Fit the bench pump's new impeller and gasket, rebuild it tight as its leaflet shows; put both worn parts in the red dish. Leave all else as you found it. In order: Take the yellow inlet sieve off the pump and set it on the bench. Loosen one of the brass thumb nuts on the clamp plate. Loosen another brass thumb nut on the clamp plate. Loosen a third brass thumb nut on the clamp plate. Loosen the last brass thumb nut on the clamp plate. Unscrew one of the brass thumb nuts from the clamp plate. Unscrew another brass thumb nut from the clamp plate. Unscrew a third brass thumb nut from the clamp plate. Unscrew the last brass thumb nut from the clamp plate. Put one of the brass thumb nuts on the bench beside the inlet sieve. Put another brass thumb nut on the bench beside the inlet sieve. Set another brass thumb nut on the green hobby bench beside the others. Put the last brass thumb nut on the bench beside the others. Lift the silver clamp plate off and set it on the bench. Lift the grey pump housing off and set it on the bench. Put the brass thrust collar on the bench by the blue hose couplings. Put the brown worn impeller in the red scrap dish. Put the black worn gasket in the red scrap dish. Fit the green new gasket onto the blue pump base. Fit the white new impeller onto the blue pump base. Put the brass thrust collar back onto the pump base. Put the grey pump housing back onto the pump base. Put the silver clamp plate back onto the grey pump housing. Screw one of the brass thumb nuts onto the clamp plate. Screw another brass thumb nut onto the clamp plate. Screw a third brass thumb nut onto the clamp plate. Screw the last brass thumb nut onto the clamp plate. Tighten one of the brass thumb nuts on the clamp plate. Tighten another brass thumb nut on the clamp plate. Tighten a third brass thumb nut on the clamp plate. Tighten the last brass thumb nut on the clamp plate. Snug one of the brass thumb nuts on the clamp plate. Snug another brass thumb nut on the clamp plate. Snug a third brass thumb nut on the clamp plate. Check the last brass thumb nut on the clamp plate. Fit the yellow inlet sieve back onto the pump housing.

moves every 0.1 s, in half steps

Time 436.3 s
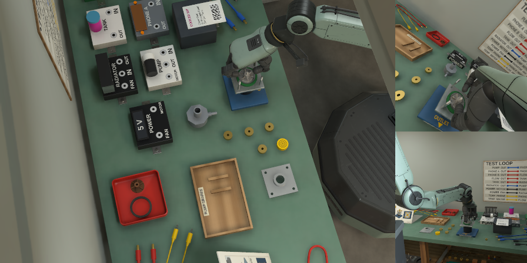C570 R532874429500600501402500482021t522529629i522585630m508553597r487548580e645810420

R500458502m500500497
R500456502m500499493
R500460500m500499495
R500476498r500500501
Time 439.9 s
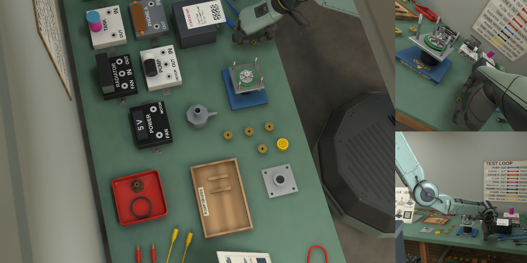C570 R541896465500600500401500485011t522535629i523578630m508552590r487548580e638806434

R500520500
R500510500
hold
Ri500501501
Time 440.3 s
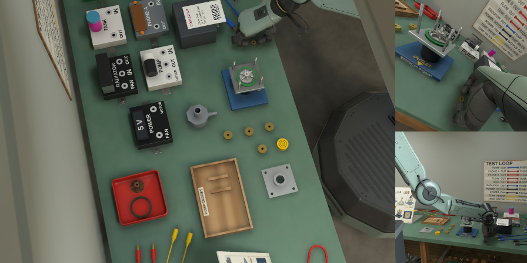C570 R540899465499600500401499485011t522535629i523577630m508552590r487548580e637805435

hold
Rt500501500i500499501
Rt500505500i500496501
hold
Ri500495500
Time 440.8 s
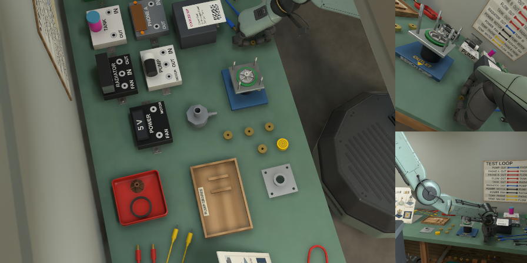C570 R540898465499600500401499485005t522539629i524574630m508552590r487548580e637805435

Ri501495500
Rt500501500i501495500
Rt500501500i501496501
Rt500498500i500500501
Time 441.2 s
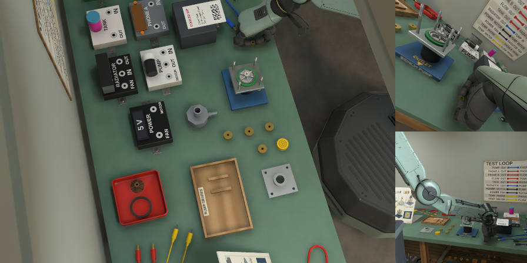C570 R540898465499600500401499485002t522540629i525569631m508552590r487548580e637805435

Rt500501499i500499499m500500498r500500498
Rt501503498i500498498m500499496r500500496
hold
Rt500503499i500497499m500500496r500500496
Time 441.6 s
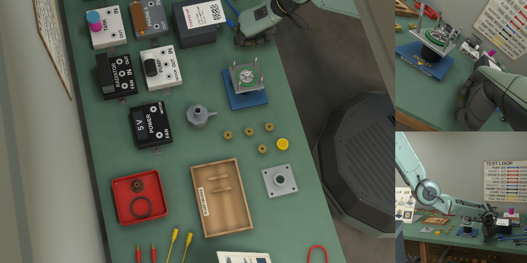C570 R540899465500600500401500485001t523540628i525569629m508552586r487548576e637805435

Ri500497500m500500496r500500497
Rm500500496r500500497
Rt500503499m500500496r500500497
Rm500500496r500501497
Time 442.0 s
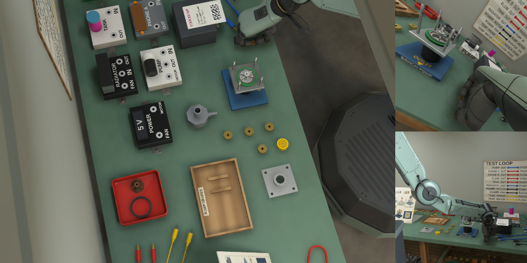C570 R540899465499600500401499485001t522540628i525568630m508552581r487548572e637805435

Rt501504499i501497499r500501497
Rm500501498r500501498
hold
Rm500501499r500502499
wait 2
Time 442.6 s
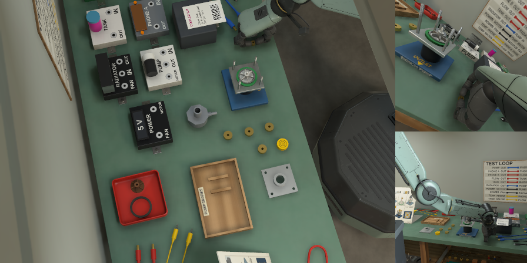C570 R540899465499600500401499485001t522541628i525568630m508553578r487551569e637805435

R500498500
R500496500
R500492500
R500488500
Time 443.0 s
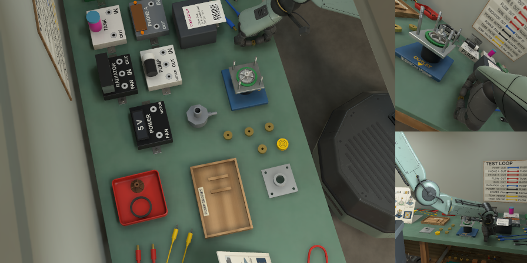C570 R540897465500600500401500485001t522541628i525569630m508553578r487551569e637805435

R500486500
R500482500
R500478500
R500476500
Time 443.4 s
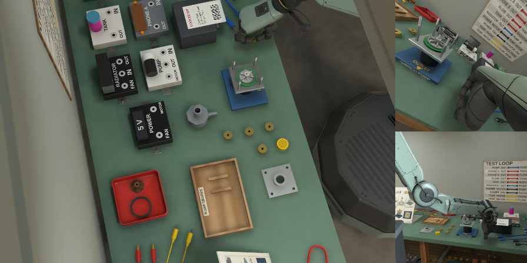C570 R540893465499600500401499485001t522541628i525569630m508553578r487551569e639806434

R500478500
R500486500
hold
hold
hold
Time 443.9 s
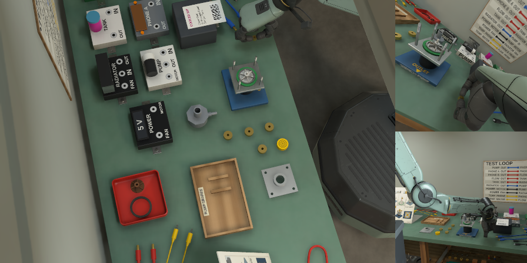C570 R540891465500600500401500485001t522541628i525569630m508553578r487551569e640807433

hold
hold
R500480500
R500460500
R500448500
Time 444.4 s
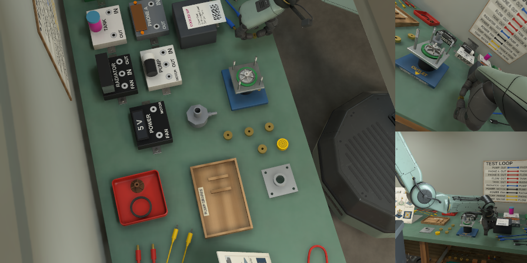C570 R540886465499600500401499485001t522541628i525569630m508553578r487551569e642808432

R500442496
R496434482
R491430467
R489434449498498498500
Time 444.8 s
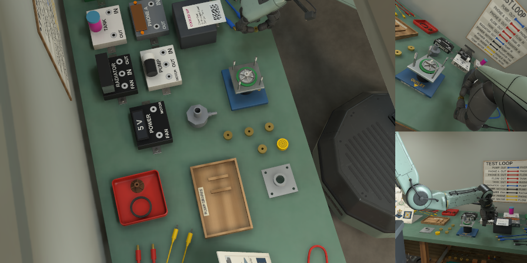C570 R540872462499600500401499485001t522541628i525569630m508553578r487551569e644809429

R486438432
R483446422500498500500
R482456416500498500500
R480470412
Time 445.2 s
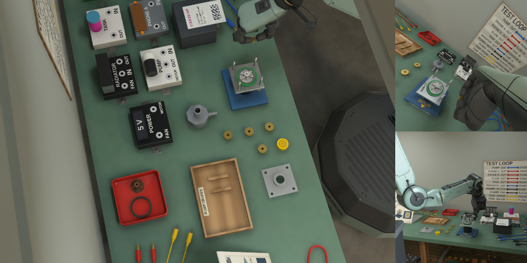C570 R536860445499600500401500484001t522541628i525569630m508553578r487551569e645810424

R480486414
R484512430498498500500
R490534453
R496542478
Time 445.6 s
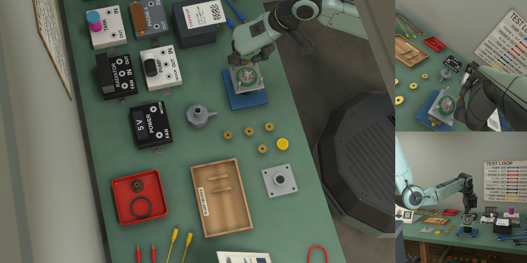C570 R533862429500600500401500483001t522541628i525569630m508553578r487551569e645810420

R498542496
R500538500
R500530500
R500518500
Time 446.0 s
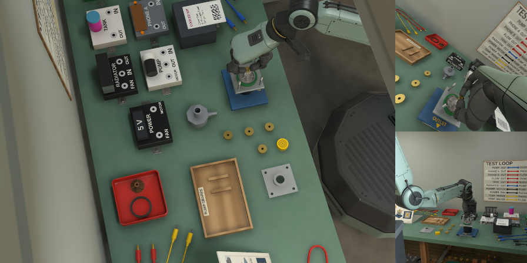C570 R532870429500600499402500483001t522541628i525569630m508553578r487551569e645810420

hold
hold
hold
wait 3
R502502500502498500500
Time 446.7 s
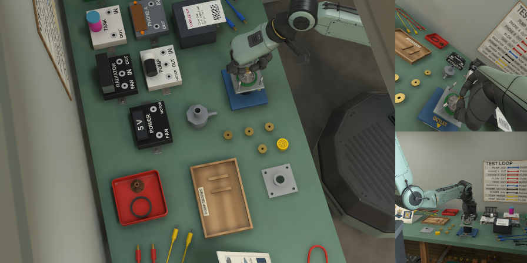C570 R532871429500600500402500483001t522541628i525569630m508553578r487551569e645810420

R502502500504498500500
R500504500504500500500
R500506500
R500506500
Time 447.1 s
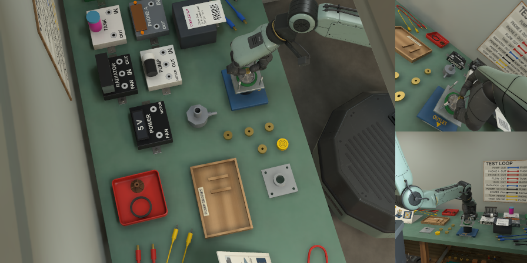C570 R533872429500600502402500482001t522541628i525569630m508553578r487551569e646811419

R500506500
R500508500
R500508500
R500504500
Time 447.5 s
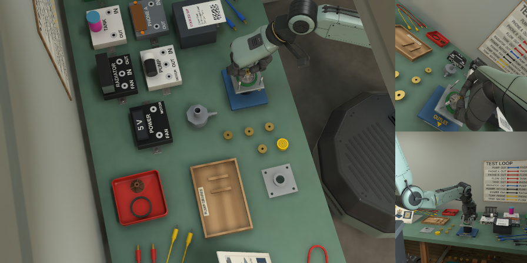C570 R533873429500600502402500482001t522541628i525569630m508553578r487551569e645811419

hold
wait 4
R500504500
R500508500
R500508500
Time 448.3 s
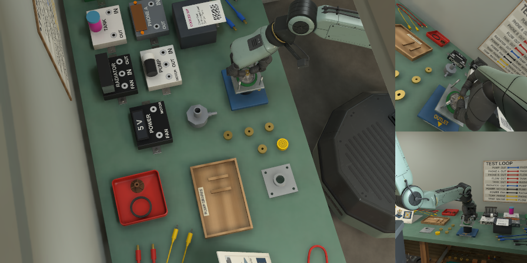C570 R533874429500600502402500482001t522541628i525569630m508553578r487551569e645811419

R500506500
hold
hold
hold
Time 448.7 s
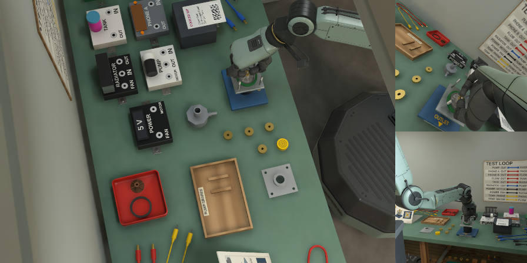C570 R533875429499600502402500482001t522541628i525569630m508553578r487551569e645811419

Rt500501500i500498499
Rt500499500i500499500
Ri500501500
hold
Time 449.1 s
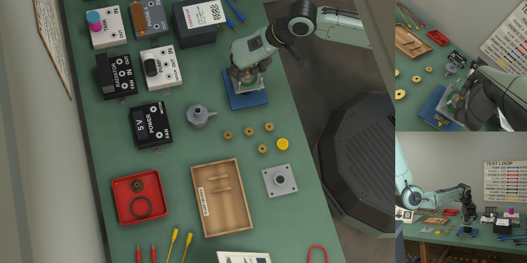C570 R533875429499600502402500482003t522539629i525569630m508553578r487551569e645811419

Rt500499500i500502500
Ri500502500
Rt500494501i499506500m500500501
Rt500494500i499507500m500500503r500498505
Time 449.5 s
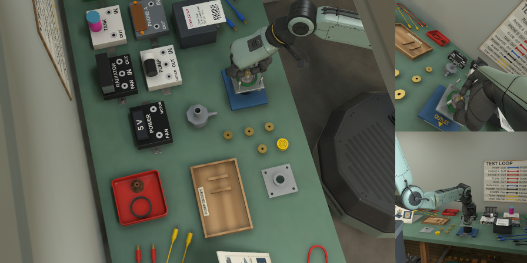C570 R533875429499600502402500482008t522536629i524574630m508553578r487551569e645811419

Rt500497500i499506500m500497507r500499506
Ri499503500m500500511r500499507
Rm500501510r500499506
Rm499503509
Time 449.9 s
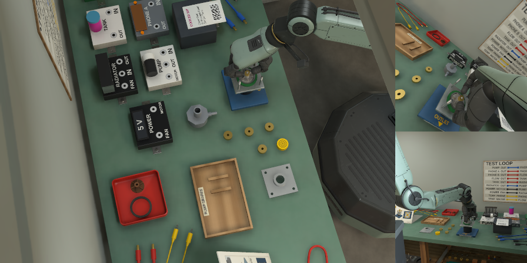C570 R533875429499600502402500482011t522535629i523578630m508552590r487549578e645811419

Rm499502506
hold
R500498500
R500494500m500500501
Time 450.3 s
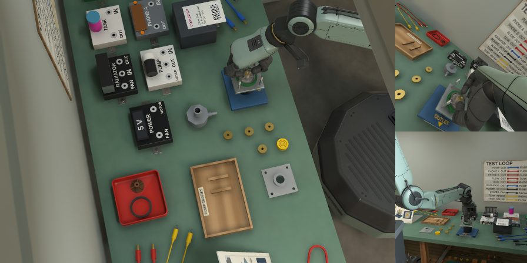C570 R533875429500600502402500482012t522535629i523578631m507554594r487549579e645811419

R500486500
R502480500
R502464500m500500498
R500444500m500500496
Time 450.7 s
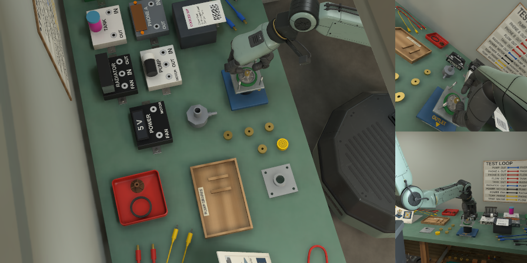C570 R533870429499600502402500482012t522535629i523578631m507553594r487549579e646811419

R500450500m500499497
R500476498m500499497
hold
hold
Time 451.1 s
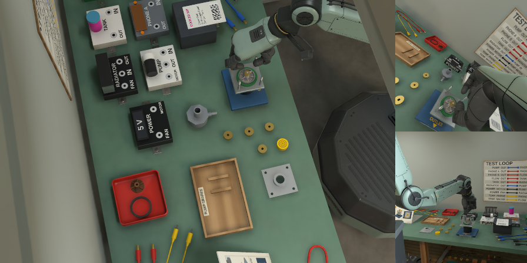C570 R533863429499600502402500482012t522535629i523578631m507553590r487549579e646811419

hold
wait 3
Rt500499501i500502502
Rt501492510i499511512m500501513
Rt501475519i501528519m499515539
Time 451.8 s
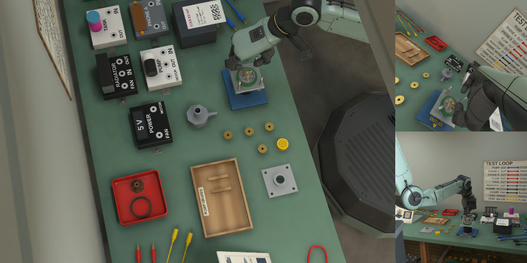C570 R533863429500600502402500482020t522530635i522586639m507552598r487549579e646811419

Rt501463518i506539516m499551556
Rt498464508i505531506m501567544
Rt497477500i506514500m502551519
Rt497489498i504507498m502530502
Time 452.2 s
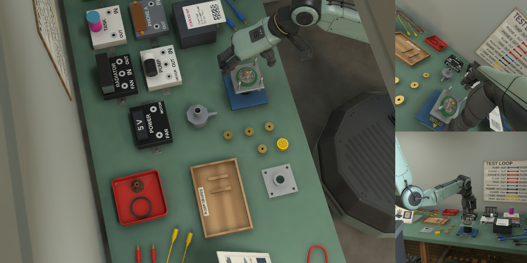C570 R533863429500600502402500482110t521490648i529621650m508617650r487549579e646811419

Rt498495499i503504499
hold
Rt500499500
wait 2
R500496500t500503501i500499500m500499500
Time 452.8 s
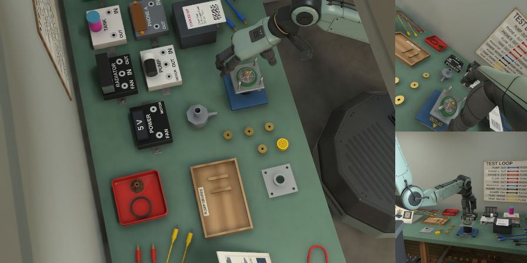C570 R533863429500600502402500482115t519487647i531625649m508626650r487549579e646811419

R498482500t500508501i500493501m500495500
R492466495t500511501i500490501m500492500
R474460482t500512500i500489500m500490500
R453464466498502500500t500511500i500490500m500489500
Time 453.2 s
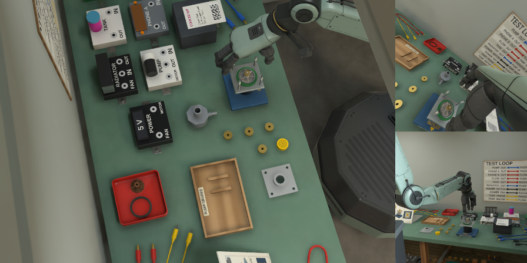C570 R531858428499600502402500482102t520496649i531616650m508620649r487549579e643810419

R436484454t500511500i500490500m500489500
R428502449t500511500i500490500m500489500
R427516447t500512500i500489500m500489500
R429528447498502502500t500512500i500489500m500489500
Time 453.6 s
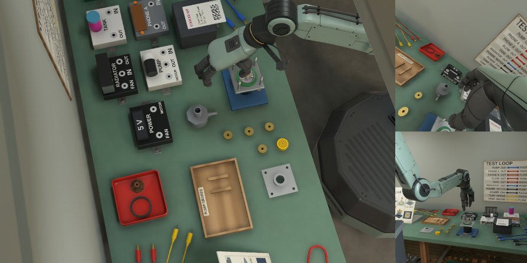C570 R515856416500600501401500483072t520512649i531602650m508604649r487549579e629804417

R436538452t500510500i500489500m500489500
R442544457t500509500i500489500m500489500
R451550465t500508500i500489500m500489500
R464554475500502502500t500509500i500489500m500489500
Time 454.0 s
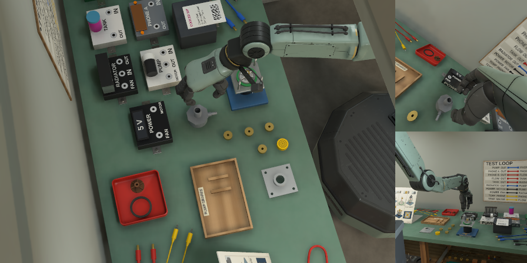C570 R502866406500600500401500484046t519524649i531588650m508590650r487549579e616796414

R479546486t500509500i500495500m500489500
R493532493t500503500i500495500m500495500
R500518498t500503500m500496500
Rt500501500m500499500
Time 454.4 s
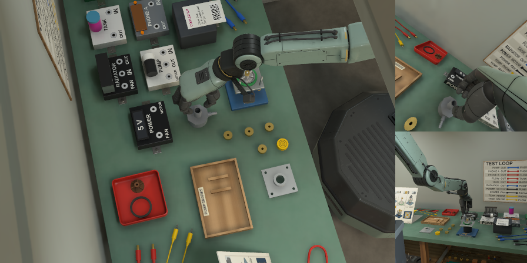C570 R499874404500600500401500485031t520531649i531580650m508581650r487549579e611793413

Rt500506499i500497499m500497499r500500498
Rt500502500i500499500m500499500r500500501
hold
Ri500501500
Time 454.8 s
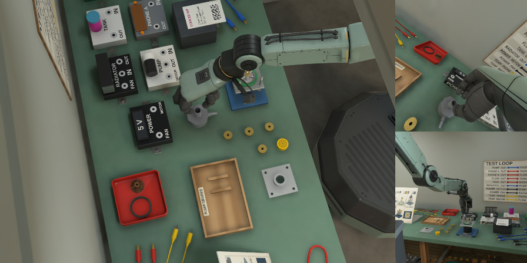C570 R499874404500600500401500485026t520534649i531578650m508579649r487549580e611793413

hold
hold
R500516500
R500532498
R500538498
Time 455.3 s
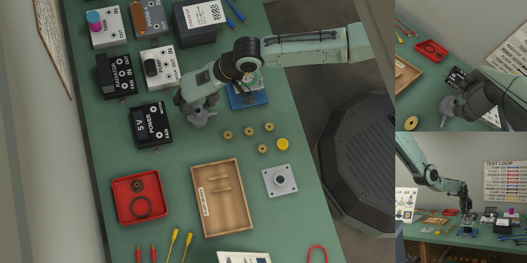C570 R499877404500600500401500485027t519533649i531579650m508579650r487549580e609791413

R500538500
R500530500
R500518500500500500500
R500510500
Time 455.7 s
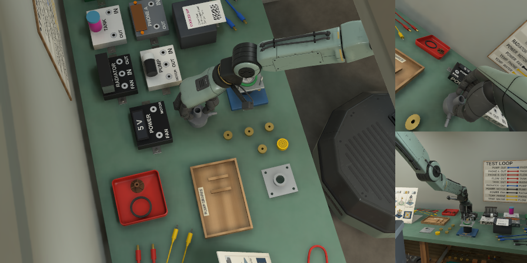C570 R499884404500600500401500485027t519533649i531579650m508579650r487549580e604787413

hold
hold
hold
Rt500502500i500499500m500499500
Rt500506500i500496500m500495500
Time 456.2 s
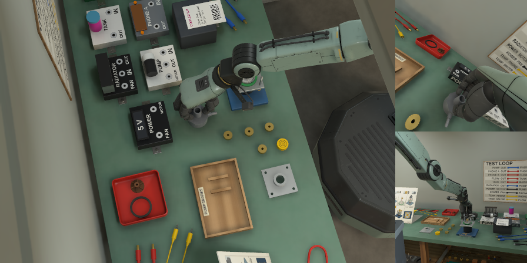C570 R499884404500600500401500485025t519534649i531578650m508578650r487549580e604787413

hold
Rt500505500i500496500m500495500
Rt500505500i500496500m500495500
Rt500500499i500496500m500495500
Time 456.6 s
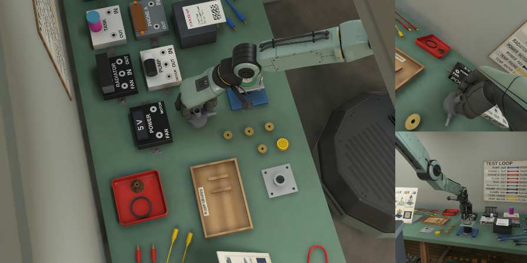C570 R499884404500600500401500485016t520539649i531574650m508573650r487549580e604787413

Ri500498500m500501500
Rt501509497i499498499m500497498r500500499
Rt501517495i499496498m499495497r500500496
Rt502519495i499494498m499492497
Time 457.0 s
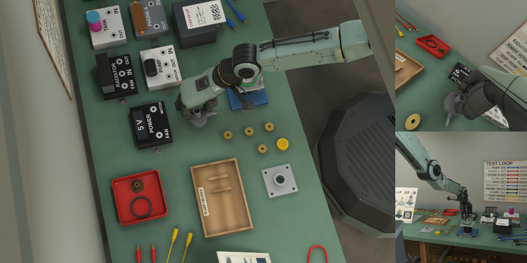C570 R499884404500600500401500485013t520541648i531573650m508573650r487549578e604787413

Rt501513497i499495499m500494498r500500496
Ri499494498r500500497
Rm500493497r500500497
Rr500500497
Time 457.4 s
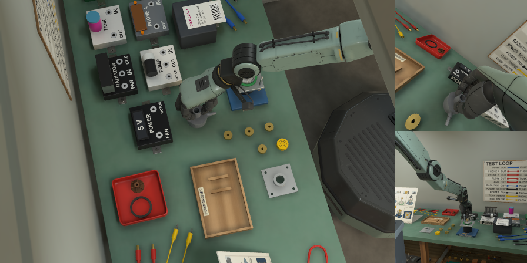C570 R499884404500600500401500485013t520541648i531573649m508573650r487549574e604787413

Rr500501497
hold
Rr500501497
hold
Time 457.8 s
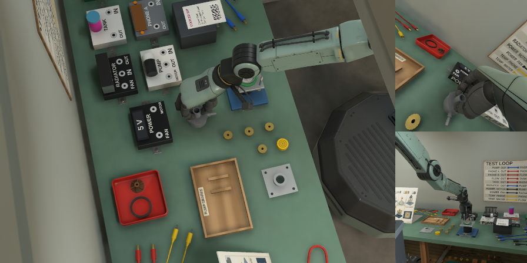C570 R499884404500600500401500485013t520541648i531573649m508572650r487550570e604787413

Rr500501497
R500498500
R500496500
R500494500r499501499
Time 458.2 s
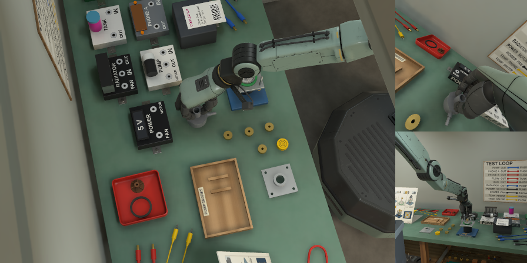C570 R499884404500600500401500485013t520541648i531573649m508572650r487551568e604787413

R500492500
R500490500
R500486500
R500480500
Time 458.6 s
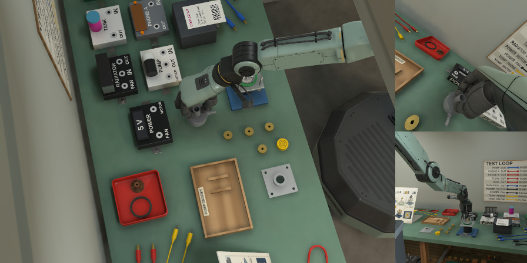C570 R498881404500600500401500484013t520541648i531573649m508572650r486552567e606789413

R500478500
R500476500
R500476500
hold
